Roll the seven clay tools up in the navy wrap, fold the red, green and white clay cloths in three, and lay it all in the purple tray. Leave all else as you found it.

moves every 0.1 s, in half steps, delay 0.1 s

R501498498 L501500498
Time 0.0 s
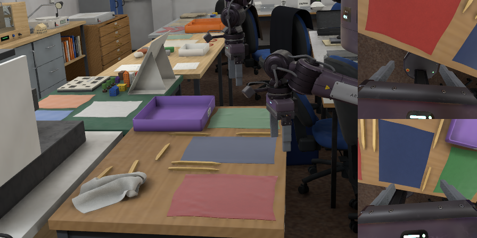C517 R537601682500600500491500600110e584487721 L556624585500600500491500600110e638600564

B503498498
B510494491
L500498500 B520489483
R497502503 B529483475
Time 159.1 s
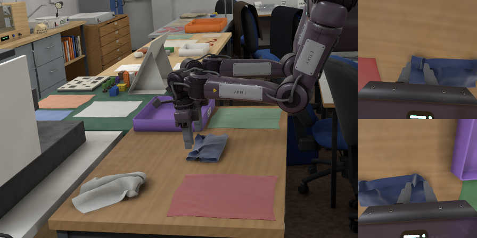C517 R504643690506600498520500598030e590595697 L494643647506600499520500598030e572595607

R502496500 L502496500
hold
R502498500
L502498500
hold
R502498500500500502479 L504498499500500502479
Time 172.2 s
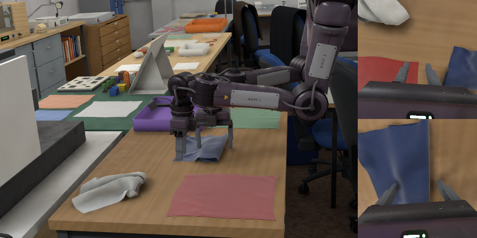C517 R516653666501600500598499480096e600598696 L488640614492600501520500598040e580599598

hold
R502500502498500502497
hold
R502498502500500500496
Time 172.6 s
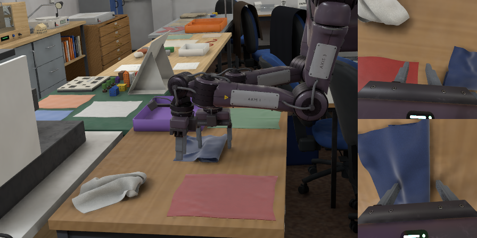C517 R515653666500600500598500480089e600598696 L488640614492600501520500598040e580599598

hold
R502500502500500500497
hold
R502498500500500500496
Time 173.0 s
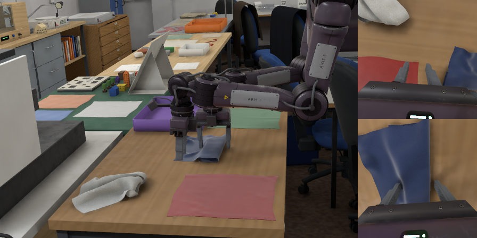C517 R515653666500600500598500480082e600598696 L488640614492600501520500598040e580599598

R502498500
R502498500500500500497
hold
R502498502500500500496
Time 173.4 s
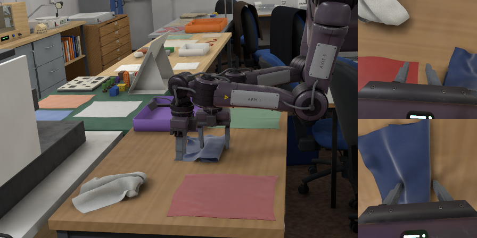C517 R515653666500600500598500480075e600598696 L488640614492600501520500598040e580599598

hold
R502500502500500500497
hold
R500498500500500500496
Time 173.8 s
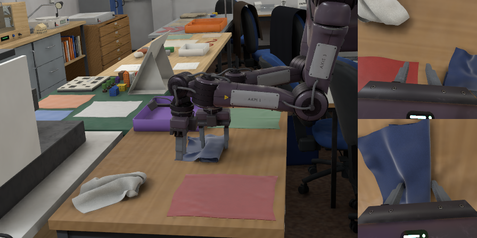C517 R515653666500600500598500480068e600598696 L488640614492600501520500598040e580599598

hold
R502498502500500500496
hold
hold
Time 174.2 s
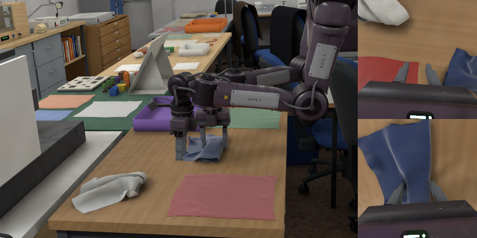C517 R515653666500600500598500480060e600598696 L488640614492600501520500598040e580599598

R502500500500500500496
hold
R502498500500500502497
hold
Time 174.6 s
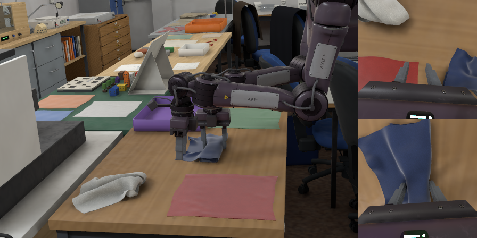C517 R515653666500600500598500480053e600598696 L488640614492600501520500598040e580599598

hold
hold
R502498502500500500496
hold
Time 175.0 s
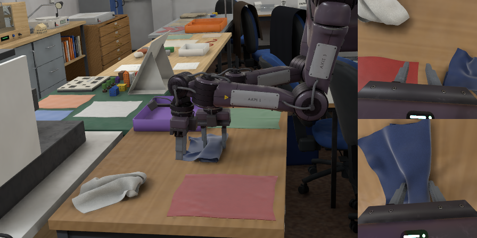C517 R515653666500600500598500480050e600598696 L488640614492600501520500598040e580599598

R502500502500500498496
hold
hold
hold
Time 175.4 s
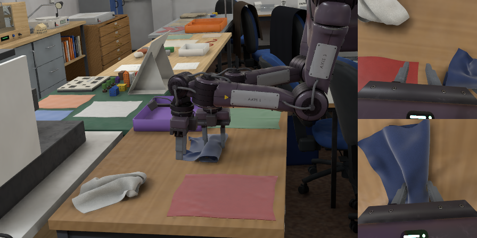C517 R515653666500600500598500480046e599598696 L488640614492600501520500598040e580599598

R502500502500500500496
hold
R502500502500500500496
hold
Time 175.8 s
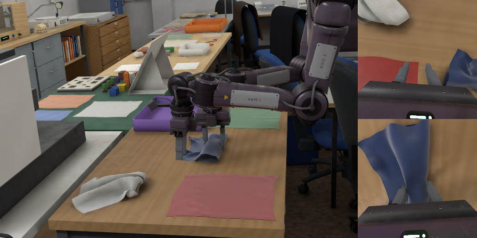C517 R515653666500600500598500480044e599598696 L488640614492600501520500598040e579599598

R502500500500500500496
hold
hold
R502500502
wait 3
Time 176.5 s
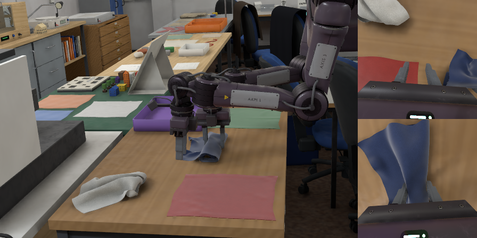C517 R515653666500600500598500480043e599598696 L488640614492600501520500598040e579599598

R502498502
R504490501
R504484499
R504478499
R506472501498500500506
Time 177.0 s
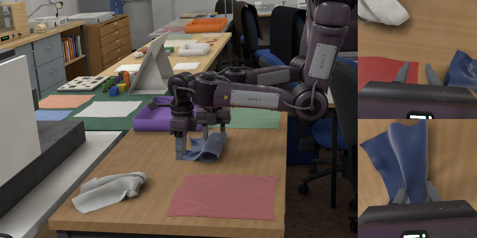C517 R516650665500600500598500480043e599598697 L488640614492600501520500598040e580599598

R507472503
R508472500
R510472500
R514472499
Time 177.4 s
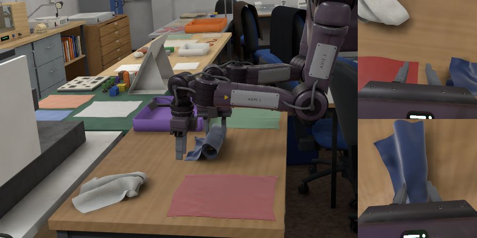C517 R517644665500600500598500480043e600598699 L488640614492600501520500598040e580599598

R516474499
R518474498
R520474498e508502507
R520474500e508502507
